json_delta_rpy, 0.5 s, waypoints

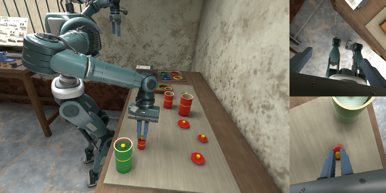R 173 -587 899, -15 -19 -97, -80 59 0, 12. L 313 164 1160, 0 0 -100, 0 -100 0, 110. Base. Camera -18 -962 1321, 40 76 -51, 90 -44 4

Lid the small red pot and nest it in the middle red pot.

{"right": {"position": {"x": 37.7, "y": 32.4, "z": 48.0}, "grip": 0.00}, "left": {"position": {"x": 0.2, "y": -0.6, "z": 0.5}}, "base": {"forward": 0.0, "left": 0.1, "turn_left": 0.0}}
